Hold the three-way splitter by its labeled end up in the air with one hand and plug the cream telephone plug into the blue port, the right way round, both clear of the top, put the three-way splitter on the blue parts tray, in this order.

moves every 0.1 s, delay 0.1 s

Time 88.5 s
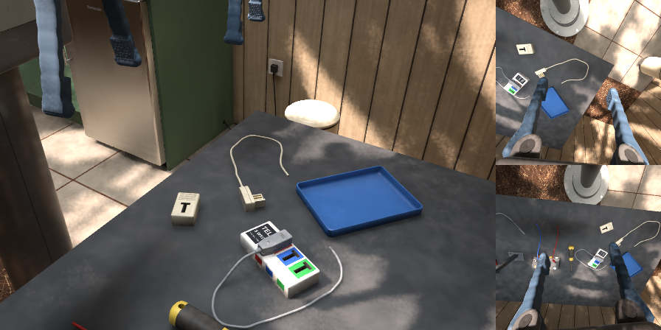C535 R456557369500600500530500595124e406505303 L498571459500600500530500595124e481504541

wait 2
L499501498499500501500
L496503495498499502500
L493505491496497503500
L490507487495496505500e502503499
L487508483493495507500e502504499
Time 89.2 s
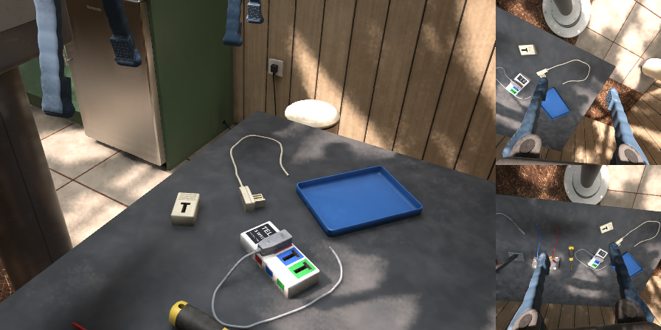C535 R456557369500600500530500595124e406505303 L497572457498600498529502596124e482505541

L484510478491493508500e502505499
L481510473489491510500e503508500
L477510469488489513500e504510500
L474508465486487515500e504511500
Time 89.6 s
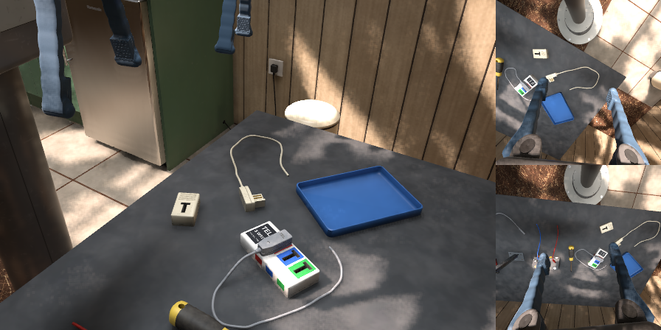C535 R456557369500600500530500595124e406505303 L492575451490599489521513597124e483506540

L471506462485485518500e504513500
L469503458484482521500e504514501
L469500455484478524500e504516501
L470495452484475527500e504517501
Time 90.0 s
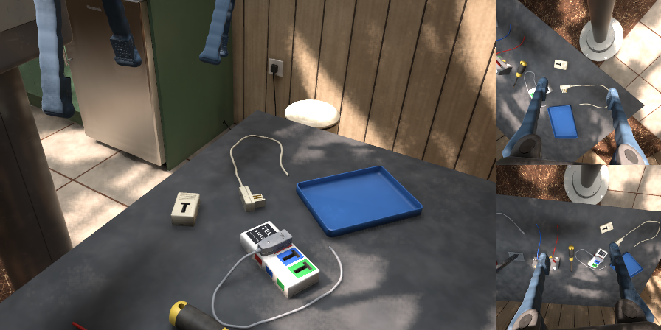C535 R456557369500600500530500595124e406505303 L482577439475592471501530595124e484510539

L473490450484472530500e504519501
L478485448484469533500e503520502
L484481448485465537500e503521502
L493478449487463540500e502522502
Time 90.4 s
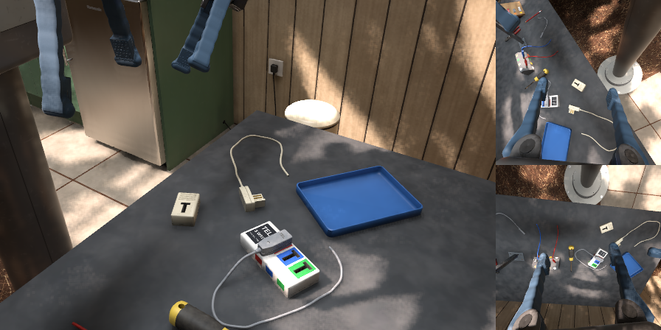C535 R456557369500600500530500595124e406505303 L473575422460575447462539584124e486515539

L503477452489460544500e502523503
L516479456490458547500e501524503
L528482461492456549500
L540487466493455551500
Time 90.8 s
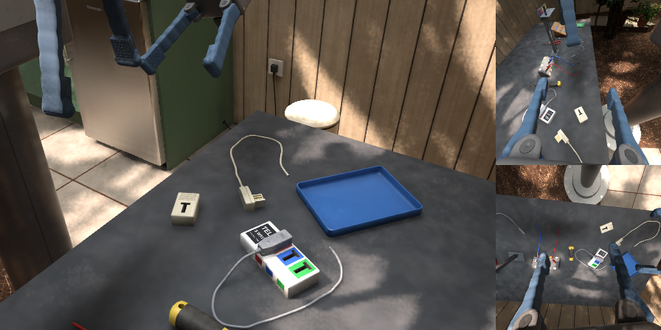C535 R456557369500600500530500595124e406505303 L472568406460547421416517552124e487521539

L550493472495454553500
L558501478496453555500
L564507485496452555500
L567514491496452556500
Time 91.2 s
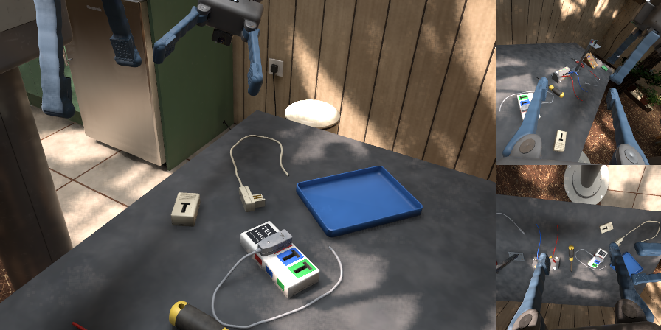C535 R456557369500600500530500595124e406505303 L487564395485525404407463504124e488529538

L567519498496453555500
L563525503496454555500e505525490
L555529507496455553500e506526487
L545534511497457552500e506527485
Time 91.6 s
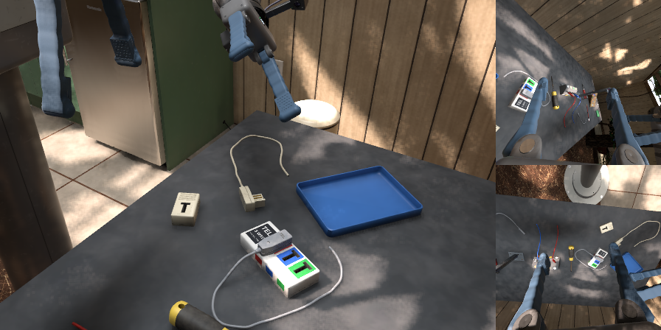C535 R456557369500600500530500595124e406505303 L508570393522524406457416468124e490536536

L535538515498458550500e506526484
L524542518499460548500e505525484
L513544520500462546500e504525484
L502545522501465544500e503524484
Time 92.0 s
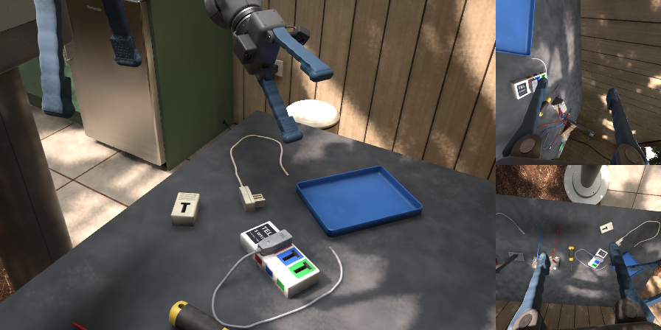C535 R456557369500600500530500595124e406505303 L522582397545543422527410467124e491544531

L493544524503467541500e502524485
L485542524505470538500e501523486
L478539524507473535500e500523486
L473535524508475532500e500522487
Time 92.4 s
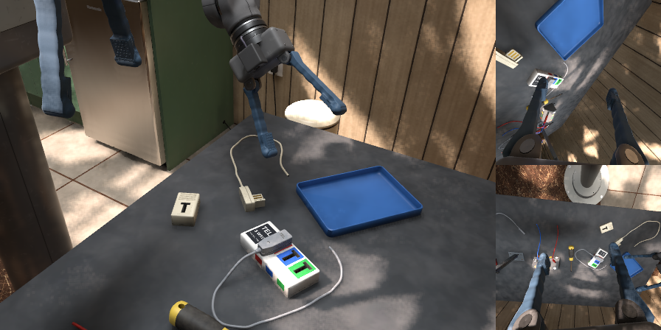C535 R456557369500600500530500595124e406505303 L521596405545567441576437486124e492552527

L470530523508478529500e499521488
L469525522508481527500e498519489
L470520520508484524500e498518490
L472516518508486521500e498516491
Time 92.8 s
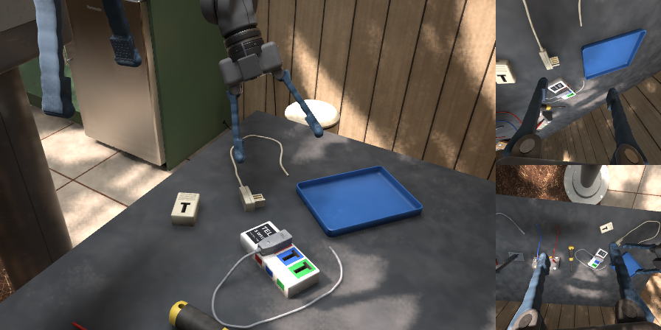C535 R456557369500600500530500595124e406505303 L512607412531585458595468505124e491560523

L474513516508488518500e498514491
L476510514507490516500e498513492
L479508512506492513500e498511493
L483505511505494511500e498509495
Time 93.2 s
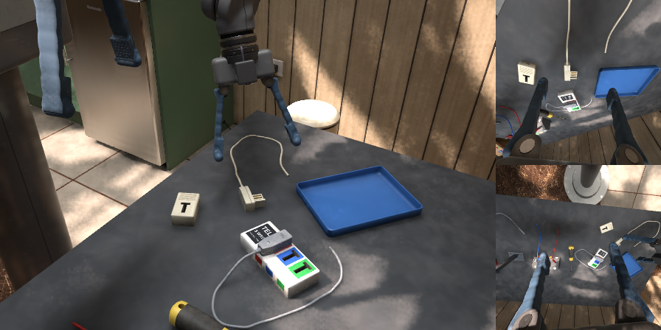C535 R456557369500600500530500595124e406505303 L502612418516594469598489518124e490565521

L486504509505495508500e498508496
L490503506504497506500e499506496
L493502504503498504500e500504497
hold
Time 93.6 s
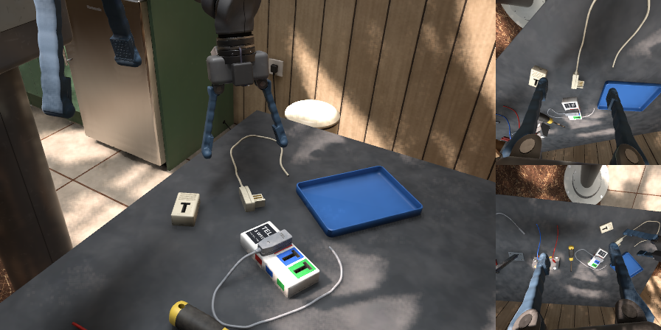C535 R456557369500600500530500595124e406505303 L497613421508596475597498524124e490568519

hold
hold
R505507500504502496460 L500510497500500500460
R510515500508505492460 L500521495500500500460
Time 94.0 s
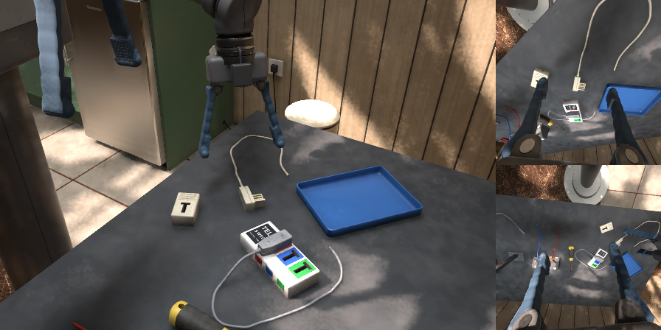C535 R456557369500600500530500595124e406505303 L496614422506597476597500524124e490568519

R515523499512508488460 L500530493500501500460
R518526499514509485500 L500533492
R519527499514509484460 L501533492
R518527499514509484460 L501531492500500500460
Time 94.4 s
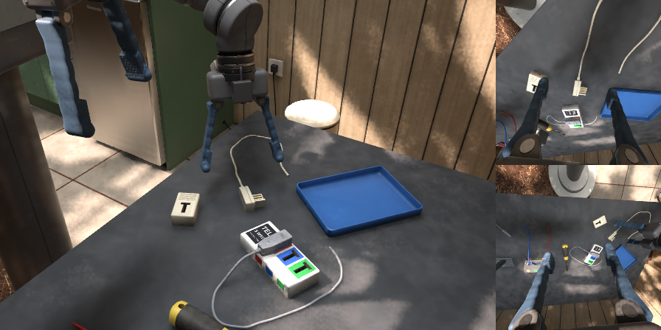C535 R459562369509599509535489593106e402515298 L496620420506597477597500524121e488573517

R516523499512508486463 L502527493500499500460
R512518500510507489500 L501522495499500500467
R508511500507504493500 L501514497
hold
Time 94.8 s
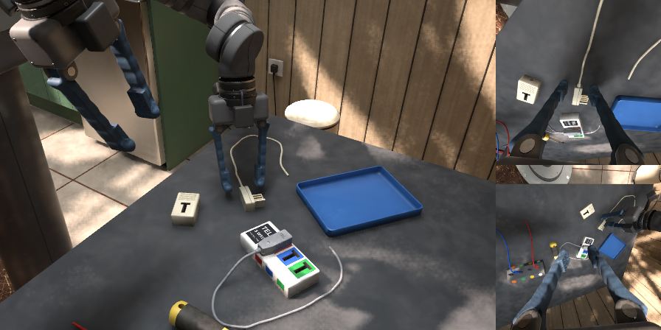C535 R465572369529593522541467585040e393528293 L497631418505597477597500524040e485578515

L501502499500500499500
R500500500500500499500 L500500499500499499460
R500500500
L500500500500500500500
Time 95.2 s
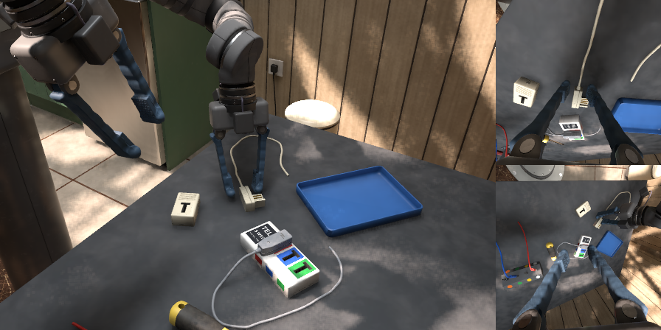C535 R466573369532591525541463583040e391530292 L497633417506597476597500524024e485579515

L500500500
hold
hold
R502503500502501498500 L500484497
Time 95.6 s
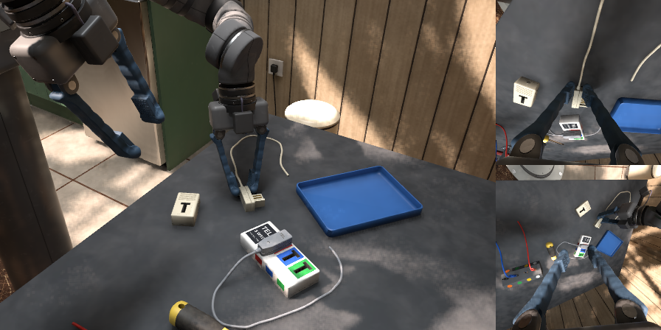C535 R466573369533591525541463583040e391530292 L497633417506597476597500524015e485579515

R504507500504503496500 L499468493499499501500e510488493
R507515501508505492500 L498457485497498502500
R510521502511507488500 L497459478496497504500
R513525503514509485500 L497467473494496505500
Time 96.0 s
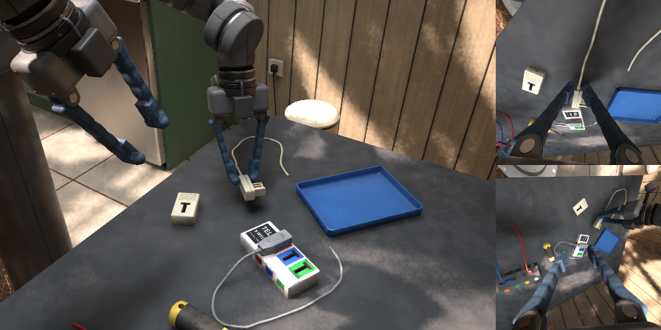C535 R468576369539588528542456580040e388533291 L497623414505596474597502525015e487576514

R514525502515510484500 L497474471493495506500
R515526503515510483500 L496480471492494507500
R516526503515510483500 L496484471492494507500
R516527504515510483500 L496487471492494507500
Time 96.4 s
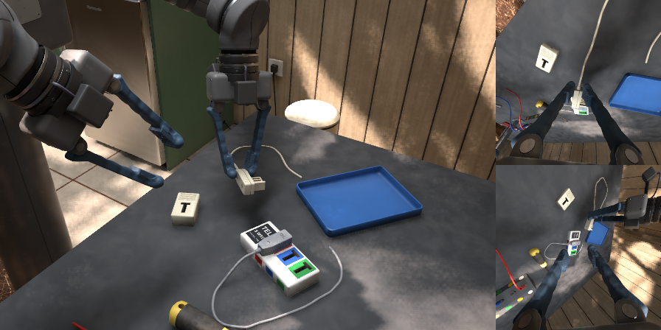C535 R473585370557574536540437566040e377545289 L495615405500594467595510530015e491573508

R517526504516510483500 L496490471492495506500
R518526504515510483500 L497492472491495506500e497511486
R520527505515509483500 L497493472491495506500
R522528507515509483500 L497494472491494506500
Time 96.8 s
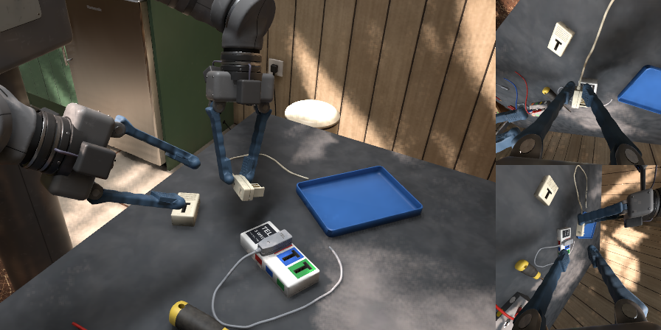C535 R479593371573555540534420549040e368558291 L494611395495591459592520535015e491575503

R524528508514509484500e484566530 L497496474492494506500
R526525509511508487500e489570537 L497497479494495505500
R526521508508506490500e494565540 L498498484495497504500
R520514505505504494500e498545530 L499499491497498502500
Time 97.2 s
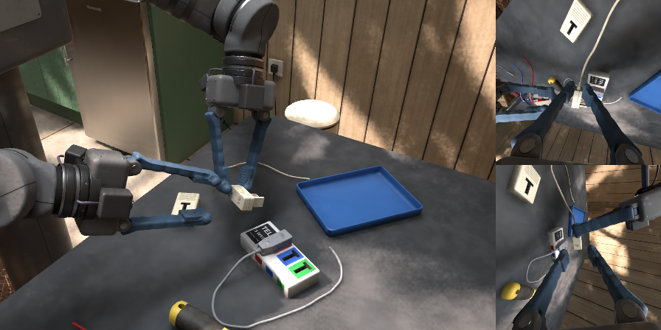C535 R487602374584536540523409534040e363577299 L493610387492587451588530538015e490578498

hold
L500500499
hold
hold
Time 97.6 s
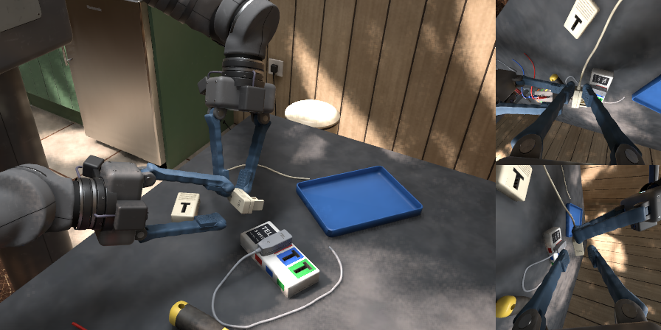C535 R491605375587532539520407531040e363588306 L493609385492586449587531539015e489579497

R507502504e506508507
R514503507e512514512
R519505509e515517515
R517505507e514515514
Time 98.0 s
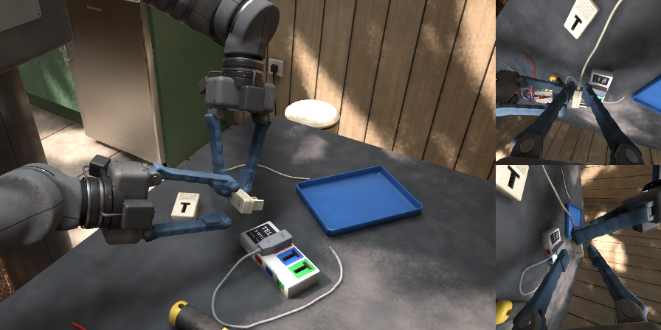C535 R494605376587531539520407531040e364590308 L493609385492586449587531539015e489579497

R511504504e509510510
R505502502
hold
R500500500501500500460
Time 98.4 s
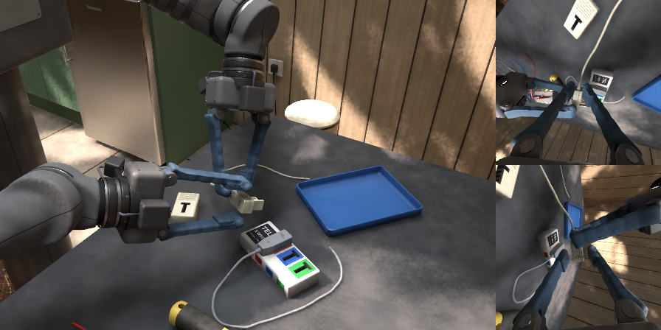C535 R497607378587532539520407531040e368594311 L493609385492586449587531539015e489579497

hold
R500500500
hold
hold
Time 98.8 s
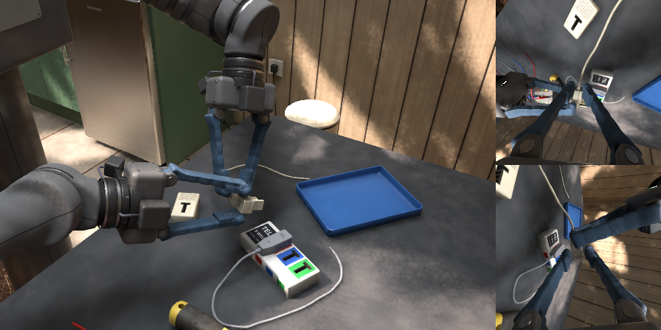C535 R497607378587531539520407530021e368594312 L493609385492586449587531539015e489579497

hold
hold
hold
L500500500500500500518
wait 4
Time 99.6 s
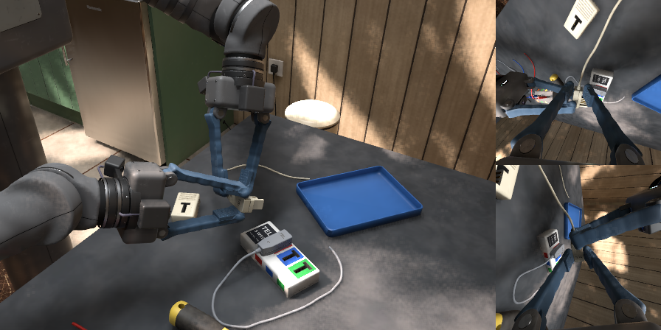C535 R497607378587531539520407530021e368594312 L493609385492586449587531539031e489579497

hold
L500495505
L501485514
R500500499 L504473525500500499508
R499500498499500501500e499500500 L506465533501499498500
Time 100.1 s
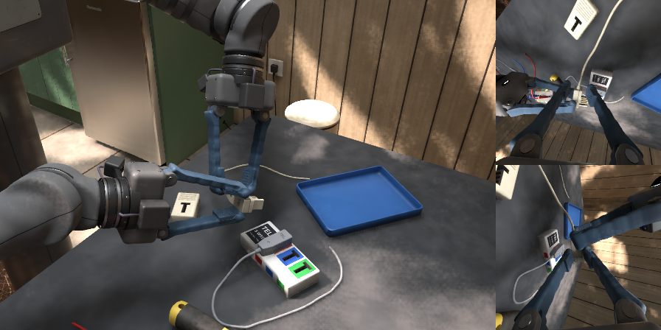C535 R497607378587531539520407530021e368594312 L493608387492586449587531539033e489578499

R495500488497498503500e497488489 L510471527503497495540
R487500474494496506500e494467472 L515489511507495491540
R480501458491493509500 L519510493509493488540
R476501449490492511500 L521527479510493486520
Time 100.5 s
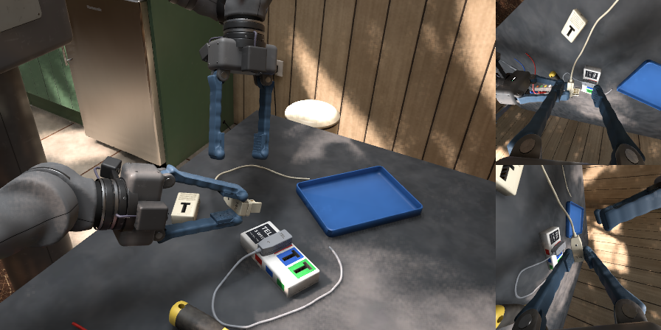C535 R496607376586533539521408532021e367591309 L495599395496587450587528541060e492571505

R476501448490492511500 L519536475509493486500
R478500453491492511500 L517542475508494487500e494519462
R482500463492494509500 L512542480506495490500
R488500475495496506500 L508539486504496493500
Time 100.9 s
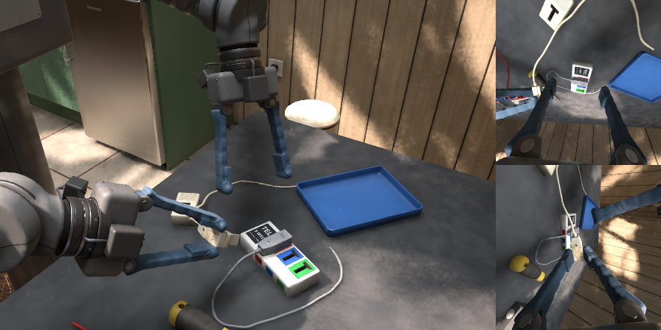C535 R488607358577549542529416545021e363569295 L503609388515591461586508551092e493573494

R493500486497498503500 L504529492
L501517496
hold
L500502500500500499500
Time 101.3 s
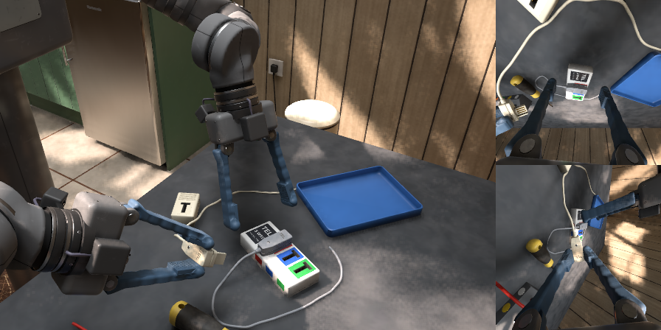C535 R485607352573555542532419550021e361562292 L505620384521591465584501554092e490579489

hold
hold
L501509498
L501519497
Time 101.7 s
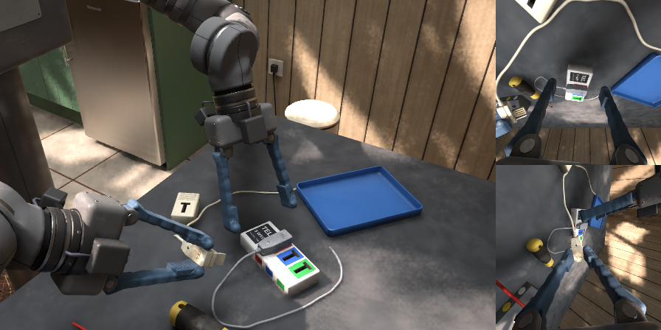C535 R484607352573555542532420550021e361562292 L505620384522591465584500554092e490579489

L502527496
L502528496
L501525497
L501520498
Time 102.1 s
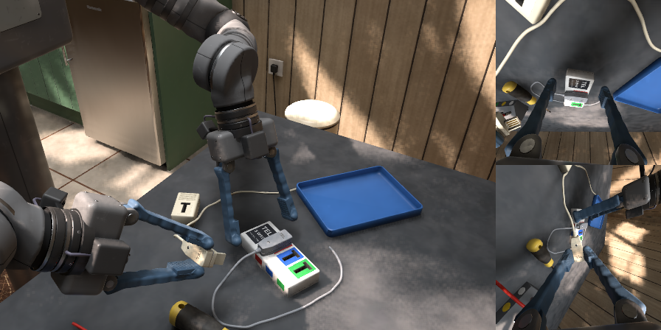C535 R484607352573555542532420550021e361562292 L505627383522591465584500554092e488582488

L501513499
hold
hold
L500500500500500500460
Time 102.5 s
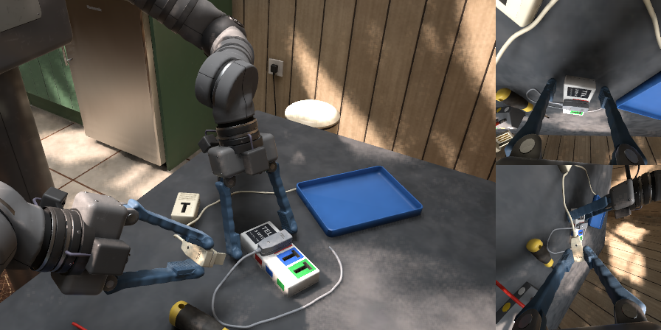C535 R484607352573555542532420550021e361562292 L505633383522591465584500553092e486585488

L500500500500500500460
L500500500500500500460
L500500500500500500460
L500500500500500500460
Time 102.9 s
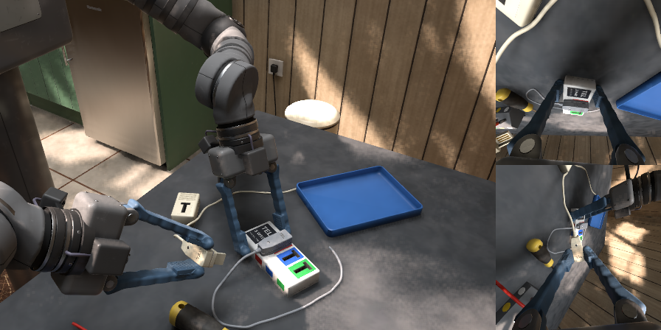C535 R484607352573555542532420550021e361562292 L505633383522591465584500554059e486585488

L500500500500500500490
L500500500500500500490
L500500500500500500490
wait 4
R500498501499499502500 L500485501
R502496503497497503500 L500470502500501500500
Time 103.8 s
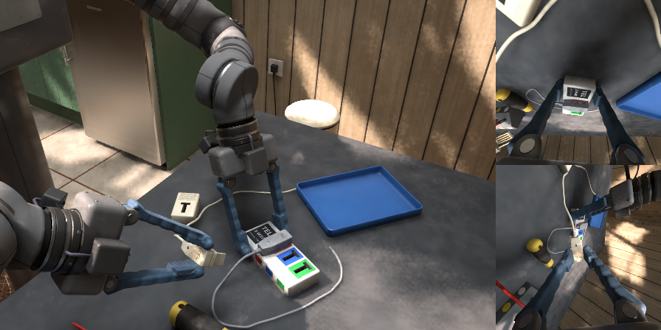C535 R484607352573555542532420550021e361562292 L505633383522591465584500554058e486585488

R505489508494495507500 L500455504501506500500
R508483513490492511500 L499451507504513500500
R510478515488491513500 L499456508505518499500
R510477516487490514500 L499463509506521499500
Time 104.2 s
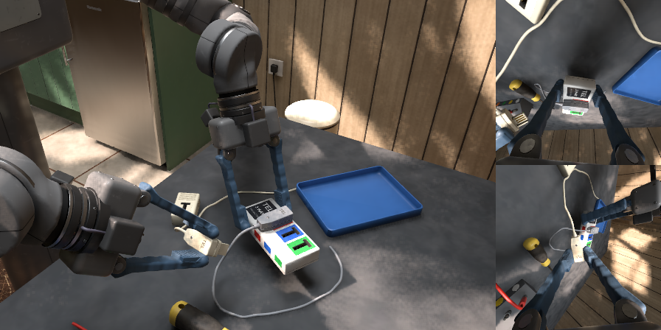C535 R486603354565563542535426558021e366560292 L505619384520592466589498546058e490579488

R509479516487490514500 L499471509507522499500
R509479516488490513500 L499475508507523499500
R509480516488491513500 L499479508507523499500
R509481515488491513500 L499482508506522499500
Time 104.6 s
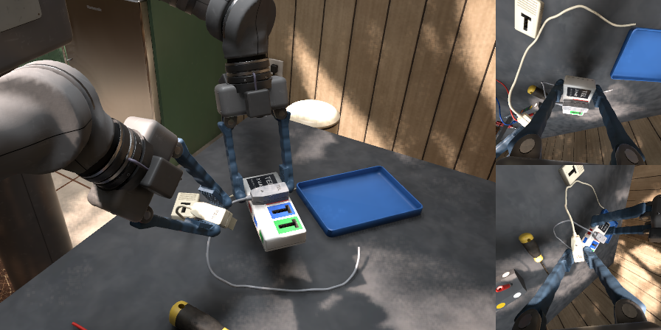C535 R489597359551577539537439570021e383554292 L505610387513594468597495525058e495570489

R510482516488491512500 L499484508506522499500e505488497
R510482516489491512500 L499485508506522499500
R511483517489492512500 L499487508507522499500
R511485517489492512500 L499488508507522499500
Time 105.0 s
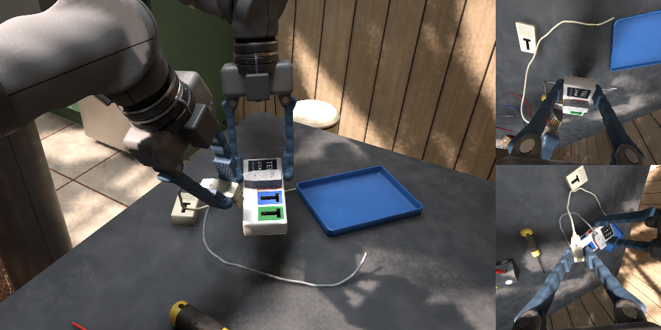C535 R493590365534589532537457582021e400544297 L505604390506596473600492496058e497565488

R512487518489492511500 L499490507506521499500
R512491518491493509500 L499491506505519499500
R512497518493495507500 L500493505504515499500
R512505517495496505500 L499495504503510499500
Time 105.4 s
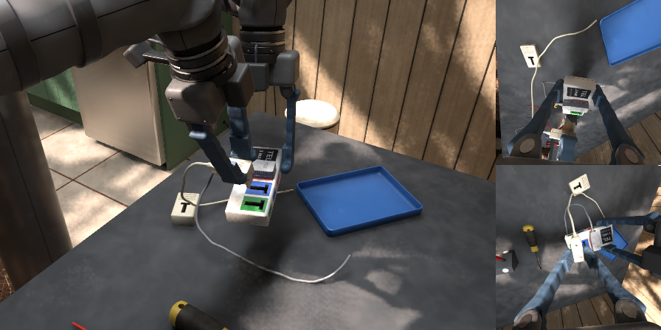C535 R497586371520595523534471590021e416534305 L504601392502598479596492472058e498561486

R510510514497498503500 L500497502502506500500
R507513510
R504510506 L500500501500501500500
hold
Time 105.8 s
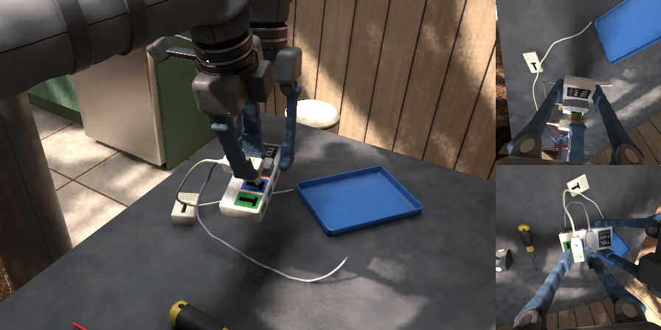C535 R500589376516597520533476591021e423532311 L504600393500598481593493464058e499559485

R500502501
hold
hold
hold
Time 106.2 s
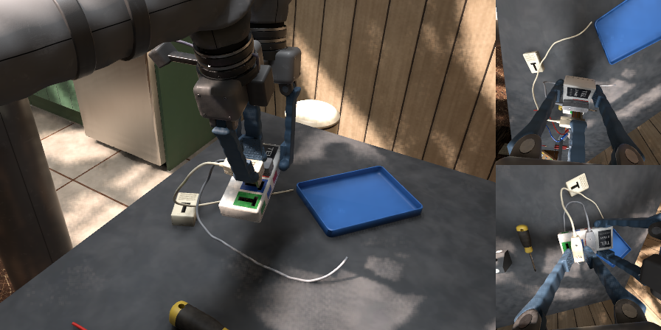C535 R500590376516597520533475591021e424533312 L504600393501598481593492464058e499559486

R501501501
R502501501
hold
hold
hold
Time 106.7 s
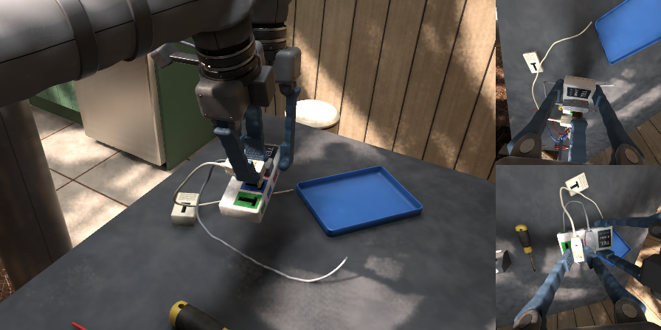C535 R500590376516597520533475591021e424533312 L504600393501598481593492465058e499559486

R500501501501500501500
R500503502
R501504502
R501505502
R501505501
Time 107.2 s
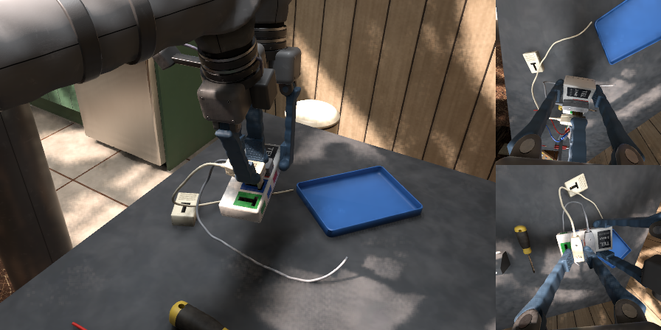C535 R501591377515597521533475591021e424534312 L504600393501598481593492465058e499559486

R501506501
R501507501 L500499499
R501507502
R501507502
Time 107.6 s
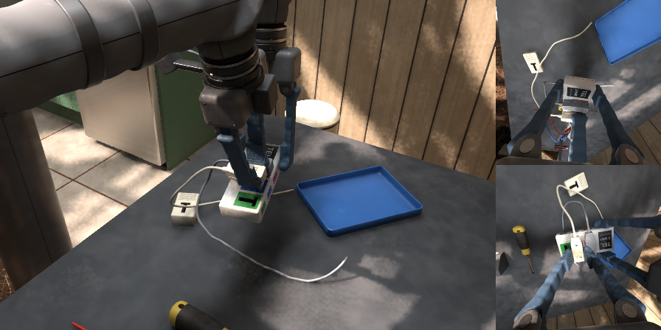C535 R501593377515597521533475591021e425535313 L504600393501598481593492465058e499559486

R501507502
hold
hold
R499500501
